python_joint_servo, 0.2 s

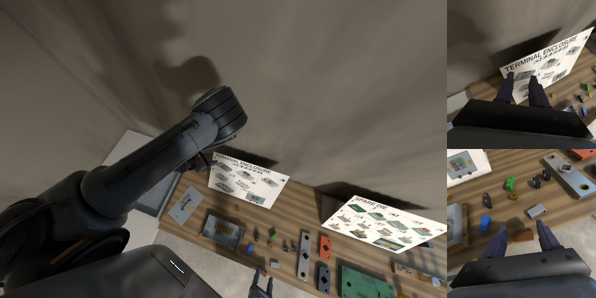R joints -34 34 -57 75 53 5 -135, 115 -284 55, 78 2 -63, 3 -100 0, 60. L joints 97 -19 147 129 73 -58 -50, 396 231 337, 61 -25 -75, -36 -93 1, 32. Torso joints 757. Base. Camera 210 35 1018, 35 24 -90, 57 -82 0
right.servo_j([-0.585, 0.593, -0.996, 1.313, 0.924, 0.091, -2.361])
right.gripper.move(0.060)
left.servo_j([1.699, -0.323, 2.560, 2.246, 1.281, -1.008, -0.864])
left.gripper.move(0.032)
torso.move(0.757)
base.move(0.000, 0.000, 0.000)

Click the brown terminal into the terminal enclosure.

right.servo_j([-0.548, 0.528, -0.988, 1.184, 0.905, 0.140, -2.326])
left.servo_j([1.700, -0.324, 2.561, 2.246, 1.280, -1.008, -0.864])
